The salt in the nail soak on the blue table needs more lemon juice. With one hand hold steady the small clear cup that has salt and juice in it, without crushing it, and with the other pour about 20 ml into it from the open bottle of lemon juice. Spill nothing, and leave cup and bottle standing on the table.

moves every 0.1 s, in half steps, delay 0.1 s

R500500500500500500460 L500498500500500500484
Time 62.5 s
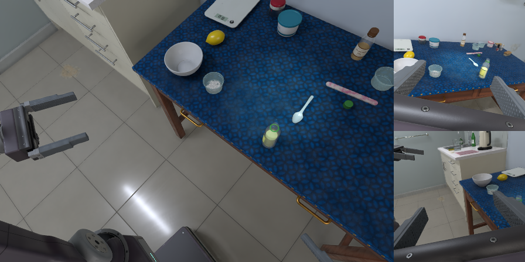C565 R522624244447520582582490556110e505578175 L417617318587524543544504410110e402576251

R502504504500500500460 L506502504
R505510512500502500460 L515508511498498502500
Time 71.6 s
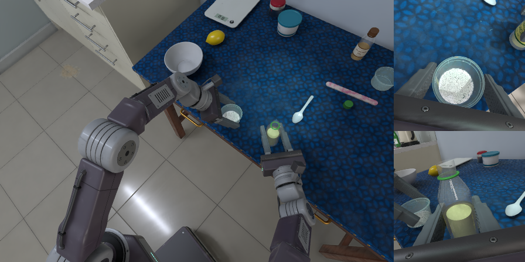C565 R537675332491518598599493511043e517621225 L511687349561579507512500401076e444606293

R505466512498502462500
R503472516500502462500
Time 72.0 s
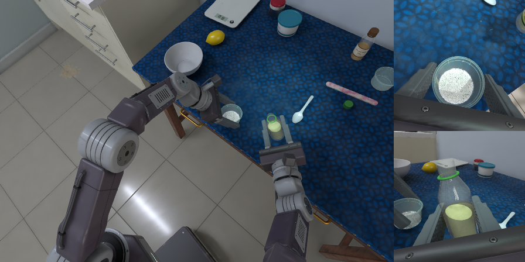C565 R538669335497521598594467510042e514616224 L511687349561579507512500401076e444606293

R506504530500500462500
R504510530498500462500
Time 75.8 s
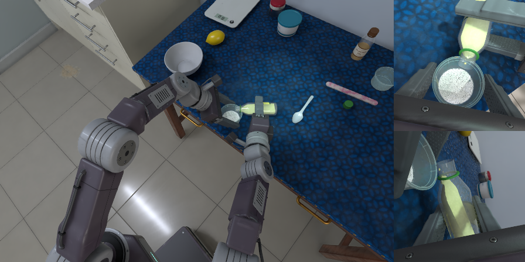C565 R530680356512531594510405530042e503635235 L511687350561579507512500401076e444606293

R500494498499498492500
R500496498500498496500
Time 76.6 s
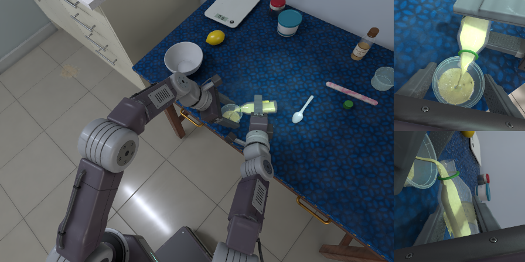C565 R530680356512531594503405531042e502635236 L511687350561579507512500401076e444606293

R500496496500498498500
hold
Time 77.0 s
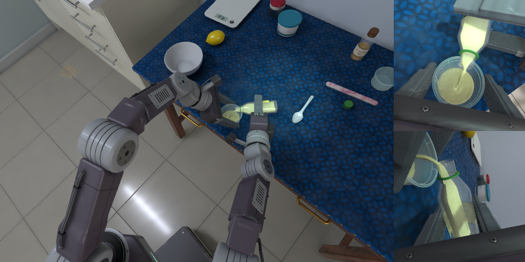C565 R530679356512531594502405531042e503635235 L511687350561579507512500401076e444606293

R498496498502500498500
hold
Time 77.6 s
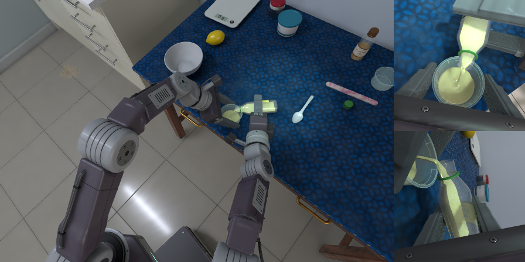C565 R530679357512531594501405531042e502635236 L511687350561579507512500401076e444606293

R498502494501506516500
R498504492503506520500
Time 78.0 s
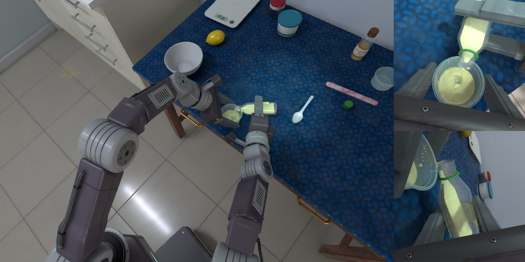C565 R529680356512531594512405530042e502634236 L511687350561579507512500401076e444606293

R498500492503506518500
R498498492503504512500
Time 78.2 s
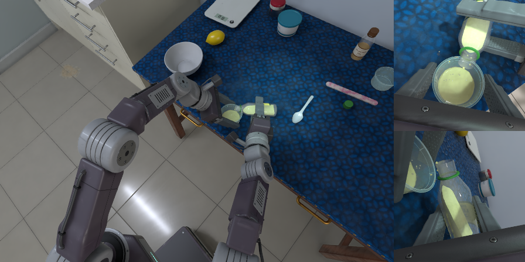C565 R529681355512531594521406528042e502634235 L511687350561579507512500401076e444606293

R505494490501504510500
R513486487501504510500
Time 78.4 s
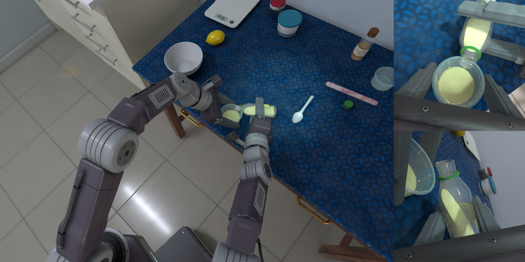C565 R529681355512531594526407527042e502633235 L511687350561579507512500401076e444606293

R519482483505504516500
R521480481508506526500
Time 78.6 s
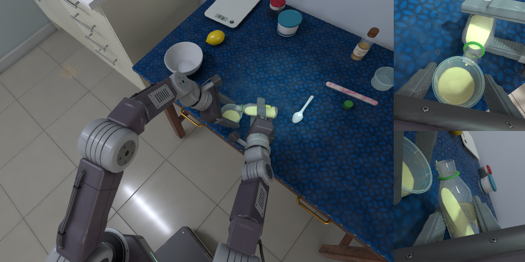C565 R530680354512531594530408526042e503632235 L511687350561579507512500401076e444606293

R523478479510506531500
R523476477510506533500
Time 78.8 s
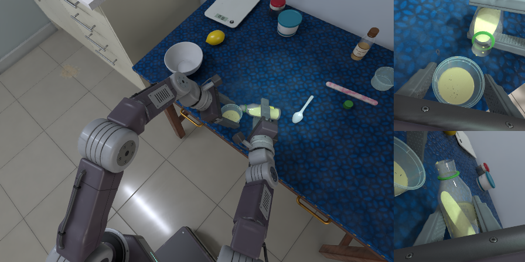C565 R533678352512529595538411523042e505630234 L511687350561579507512500401076e444606293

R520476475510504535500
R520476475508504536500
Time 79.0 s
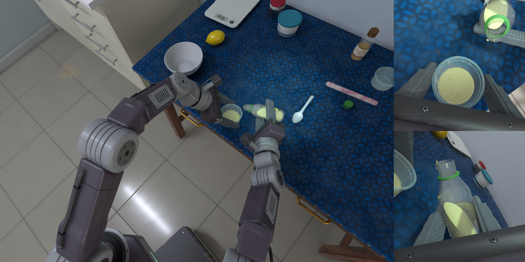C565 R535676350510527596549415519042e506627232 L511687350561579507512500401076e444606293

R516478473508504536500
R514478471508504536500
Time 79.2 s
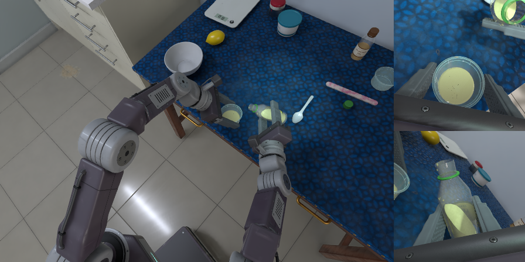C565 R537674348508525596561422515042e509625231 L511687350561579507512500401076e444606293

R508480469506502536500
R504480468504500536500
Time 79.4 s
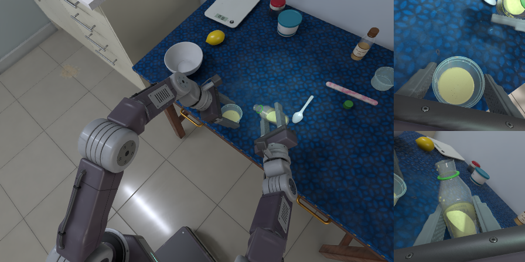C565 R539672345506523597571430512042e510623229 L511687350561579507512500401076e444606293

R500480466504500536500
R498486466502500536500
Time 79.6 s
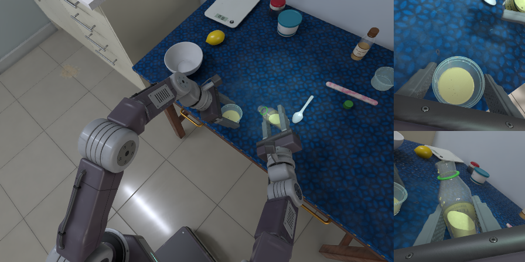C565 R539670342504523597579440511042e511620228 L511687350561579507512500401076e444606293

R492494466502500536500
R492500468500500538500
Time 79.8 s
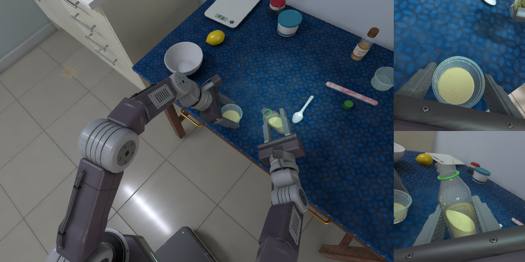C565 R539668338501522598587451510042e513617226 L511687350561579507512500401076e444606293

R492512472500500538500
R495520478500498536500
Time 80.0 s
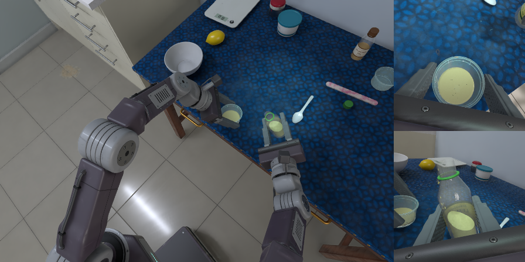C565 R538668335498521598593464510042e513615224 L511687350561579507512500401076e444606293

R497528484502498536500
R497530490502498536500
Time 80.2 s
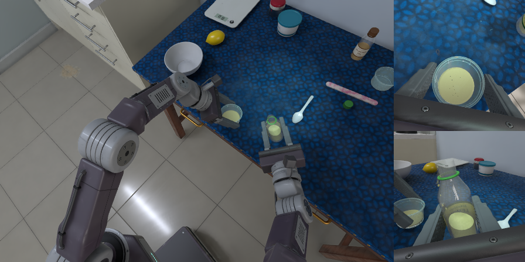C565 R538671333495521598597477510042e515616224 L511687349561579507512500401076e444606293

R496534494502498530500
R498534496501498522500
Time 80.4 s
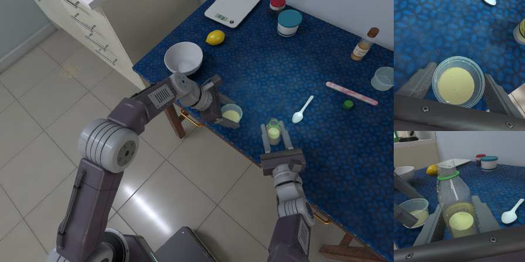C565 R537674332492519598599490510042e517619224 L511687349561579507512500401076e444606293

R500526496501498512500
R500514498
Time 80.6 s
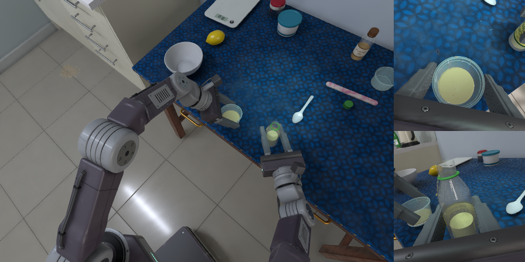C565 R537678332489518598599498511042e518623225 L511687349561579507512500401076e444606293

hold
hold
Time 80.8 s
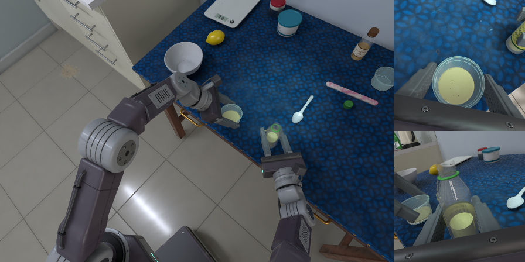C565 R537680332488518598599500512042e518625225 L511687350561579507512500401076e444606293

hold
R498500496500500500533 L500498498500500500521
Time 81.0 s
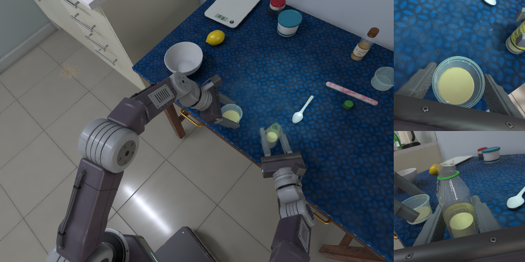C565 R537680332489518598599500512042e518625225 L511687349561579507512500401076e444606293

hold
hold
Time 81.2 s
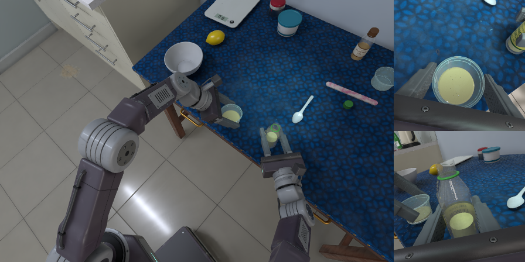C565 R537680332489517598599500512042e518625225 L511687350561579507512500401076e444606293

R500498498
hold
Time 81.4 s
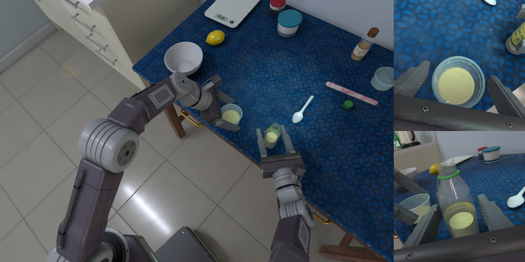C565 R537680332489518598599500512075e518625225 L511688350561579507512500401097e444606293

R500496496 L498494496
R501496490 L496492496
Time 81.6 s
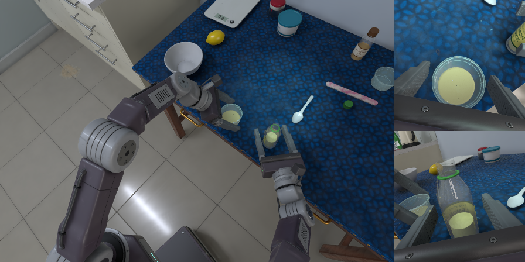C565 R537680332489518598599500512075e518625225 L511688350561579507512500401097e444606293

R504492470 L484478495
R507486445 L470458494
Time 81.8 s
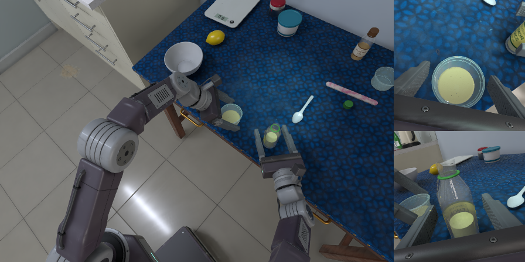C565 R537680331489518598599500512075e518625225 L510687349561579507512500401097e444606292

R507472425 L457438493
R509458413 L449426491
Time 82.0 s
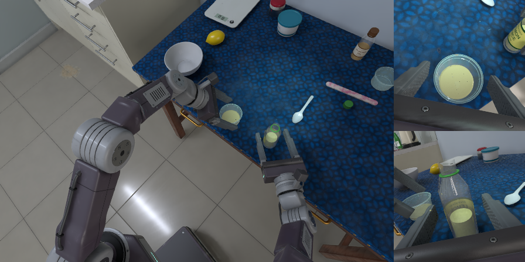C565 R538679326489518598599500511075e519621223 L507683349561579507512500401097e441603291

R511450415 L447426491
R509446425 L453430491
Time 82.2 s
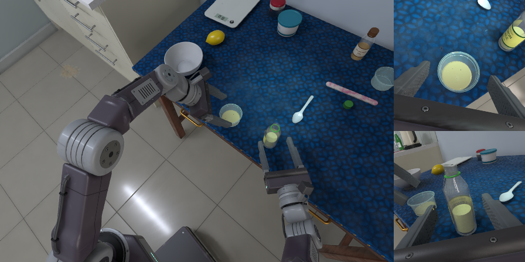C565 R539675317489518598599500511075e520614219 L502676349561579508512500401097e438598289

R507454445 L464444494
R504466466 L476462496
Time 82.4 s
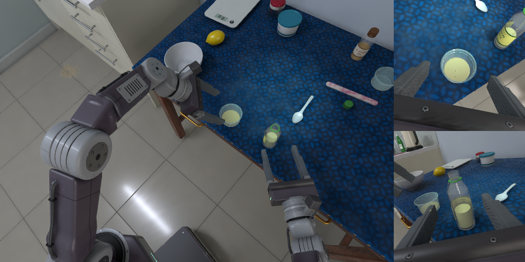C565 R540670309489518598599500511075e521607214 L497668348561579508512500401097e435594286

R501482482 L488480497
hold
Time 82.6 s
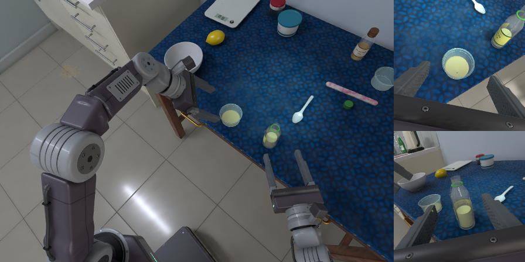C565 R540666306489518598599500511075e521604211 L494664347561579507512500401097e433592285

hold
hold
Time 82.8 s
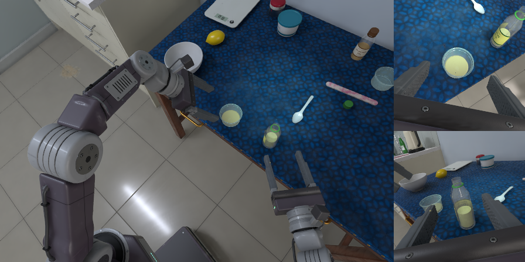C565 R540665305489518598599500512075e521603210 L494663347561579507512500401097e433592284

hold
hold
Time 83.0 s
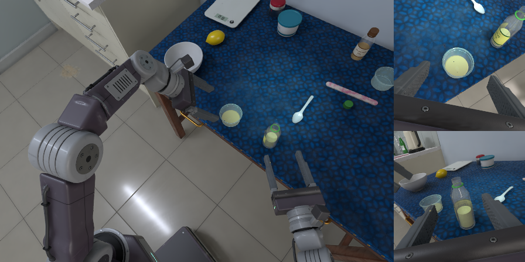C565 R540665305489518598599500512075e521603210 L494663347561579507512500401097e433592284

hold
hold
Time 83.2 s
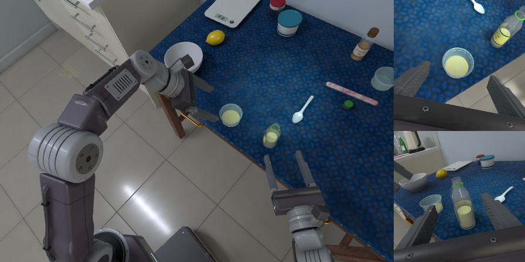C565 R540665305489518598599500512075e521603210 L494663347561579507512500401097e433592284

hold
hold
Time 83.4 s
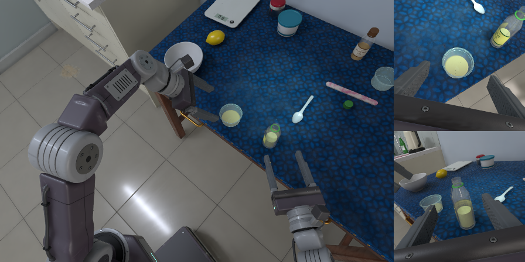C565 R540665305489518598599500512075e521603210 L494663347561579507512500401097e433592284

hold
hold
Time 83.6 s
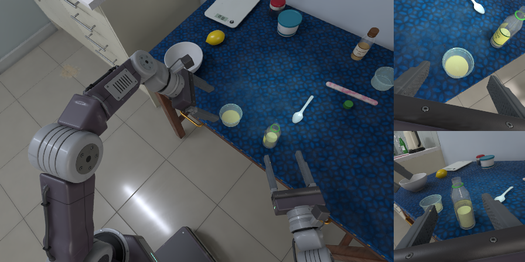C565 R540665305489518598599500512075e521603210 L494663347561579507512500401097e433592284

hold
hold
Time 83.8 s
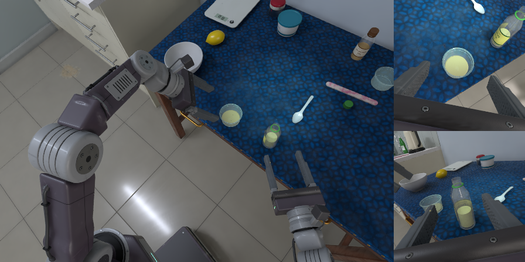C565 R540665305489518598599500512075e521603210 L494663347561579507512500401097e433592284

hold
hold
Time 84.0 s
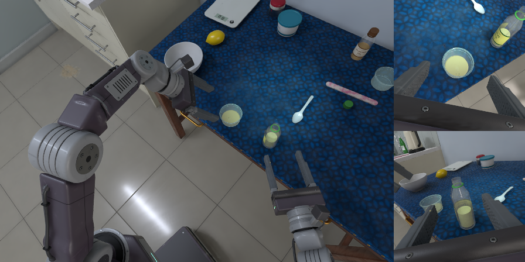C565 R540665305489518598599500512075e521603210 L494663347561579507512500401097e433592284

hold
hold
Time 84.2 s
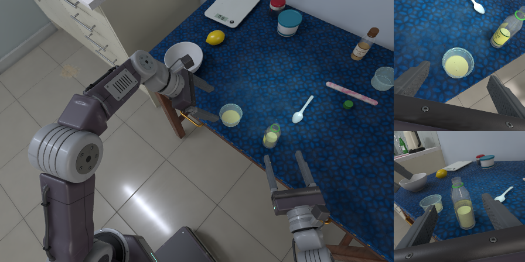C565 R540665305489518598599500512075e521603210 L494663347561579507512500401097e433592284

hold
hold
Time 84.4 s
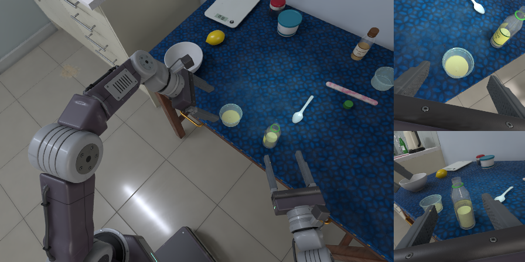C565 R540665305489518598599500512075e521603210 L494663347561579507512500401097e433592284

done
